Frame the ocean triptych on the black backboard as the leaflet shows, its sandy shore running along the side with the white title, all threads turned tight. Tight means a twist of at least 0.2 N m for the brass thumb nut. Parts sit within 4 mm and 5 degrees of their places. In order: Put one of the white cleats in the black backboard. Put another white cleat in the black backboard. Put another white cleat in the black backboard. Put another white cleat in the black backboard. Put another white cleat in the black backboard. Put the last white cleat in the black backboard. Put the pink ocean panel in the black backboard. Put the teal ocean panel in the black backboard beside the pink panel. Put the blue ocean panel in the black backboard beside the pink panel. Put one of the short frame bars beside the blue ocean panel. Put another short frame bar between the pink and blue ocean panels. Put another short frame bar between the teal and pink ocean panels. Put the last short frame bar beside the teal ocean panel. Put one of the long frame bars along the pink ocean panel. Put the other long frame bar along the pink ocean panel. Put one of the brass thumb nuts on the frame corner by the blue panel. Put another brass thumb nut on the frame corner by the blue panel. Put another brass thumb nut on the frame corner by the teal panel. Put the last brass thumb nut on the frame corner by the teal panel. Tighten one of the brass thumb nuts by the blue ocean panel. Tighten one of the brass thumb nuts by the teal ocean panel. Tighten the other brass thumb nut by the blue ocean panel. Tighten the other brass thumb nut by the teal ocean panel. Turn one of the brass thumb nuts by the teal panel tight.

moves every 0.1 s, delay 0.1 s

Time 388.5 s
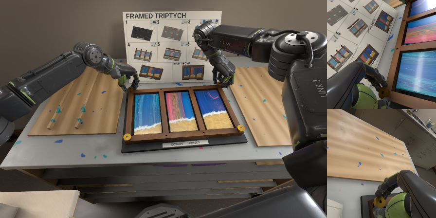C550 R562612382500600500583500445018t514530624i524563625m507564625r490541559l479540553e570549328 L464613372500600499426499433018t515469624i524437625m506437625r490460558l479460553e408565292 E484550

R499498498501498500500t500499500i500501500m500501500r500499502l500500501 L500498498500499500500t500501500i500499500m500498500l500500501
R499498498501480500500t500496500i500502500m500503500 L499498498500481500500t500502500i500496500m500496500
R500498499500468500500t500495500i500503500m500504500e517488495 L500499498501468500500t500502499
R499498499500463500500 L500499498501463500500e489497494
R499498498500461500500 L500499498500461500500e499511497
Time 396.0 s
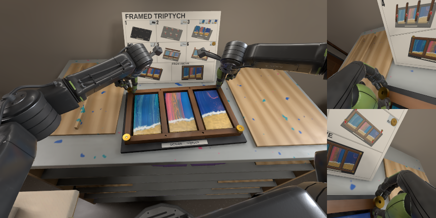C550 R561612381500600500551500586021t514528624i524564625m507564625r490540566l479539559e602542310 L463613373500600500570500429022t515471624i524434625m506433625r490460566l478461560e426565299 E484550

R499499499500552500500t502513497i499495499m499495498r500500497l501500497 L498499498500551500500t501489496i499508498m500508498r500500497
R500498499500552500500 L499499498500551500500t500489497i499506499l501499497
R500498499500550500500t503513496i499493498m500493497r500500497l501501498 L499499498500550500500t499489497r500500497
R500498499500546499500r500500497l500500498 L499498498500546500500i499506499r500500497l501499497
R500498499500542499500t503512497l500500498 L499499499500542500500
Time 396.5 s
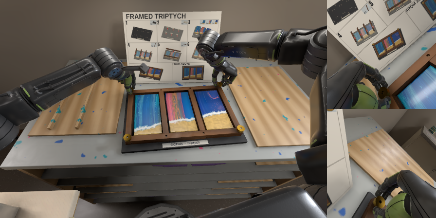C550 R562612382499600500600501510019t514530624i524563626m506564625r490540562l479540556e584543323 L464613372500600499484499401018t517469624i524437625m506436625r490460563l479460557e408566292 E484550

R500498499500541500500r500500497l500500498 L499499499500541499500r500500497l500500498
R500498499501541500500 L499499499500540499500l500500498
R499498499501540500500m500494498l500500498 L499499499500540499500e518500509
R499498499500527500500t501506499i500497499m500497499l500500499 L499499499501527499500t499495499i500503499m500502499
R499498499500507500500t500499500i500499500m500500499r500500501l500500501 L499499499501507500500t500501500i500499500m500499500r500500501l500500501
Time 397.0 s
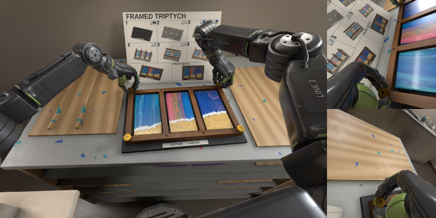C550 R562613382500600500578500438018t514530624i524563625m506564625r491540559l479540553e569550329 L464613372500600499420499439017t517469624i523438625m506436625r490460559l479460553e410567293 E484550

R499498499500487500500t500497500i500502500m500502500 L499498498500487500500t500502500i500497500m500497500
R499498499500471500500t500495500i499503500m500503500 L499498499500471500500t500503500i500496500m500496500
R499498498500463500500 L500499499500463500500
R500499498500460500500t500498500 L500499498501460500500i500498500m500499500e495503497
R500499499500458500500i500502500 L500498498501457500500
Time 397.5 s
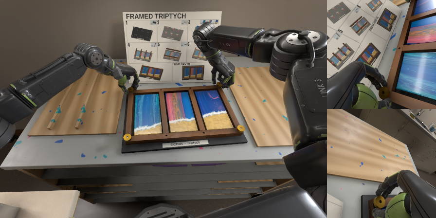C550 R562612382500600500593500462026t514526624i523566626m506568625r491540560l479540554e574547327 L464613372500600499440499420025t516473624i524434625m506432625r490460560l478460554e406565291 E484550

R500499498500455500500t501500500r500500502l500499502e529487486 L500499499500454499500t499501500i500498500r500500502l500500502
R500499498500452500500l500499504 L501498500500451499500l500500503
R500499498500450500500 L501499499500449500500t499501500
R499498498499450500500t501501500i500498500m500499500r499501505l500500504 L501498499500449500500t499499500i500501500r500500505l501501504
R499498498499449500500t501503499m500498499l501500502 L500499499500448500500t500497500m500501500r500500504
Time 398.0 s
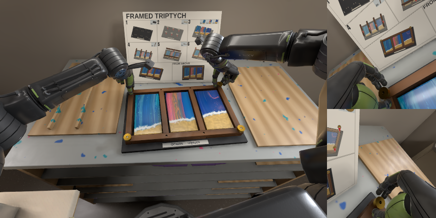C550 R562612382500600500588500547028t515526624i523568626m506568625r491540562l478539557e592541319 L464613372500600500523500403027t516474624i524432625m506432625r490460562l478460557e413566295 E484550

R499499498500450501500t501507499i500496499m500496499r500501501l501500500 L500500499500449500500t500492498i500504499m500503499r500499501l501500500e552492516
R500499498501465501500t500504500i500494500m500495500r500500501l501500500 L500499498500464501500t500496500i500505500m500504500r500500501l500500501e539486511
R500498499501489500500 L499498498500488501500t499502500m500504500
R499498499500516500500t499496500i500496500m500502500l500500501 L498499498499515500500i500501501m500499501l500500501
R498499499500537500500t500503499i500500499m500499499e472492523 L498499498499537500500t500497499i499500499m500501499l500500499
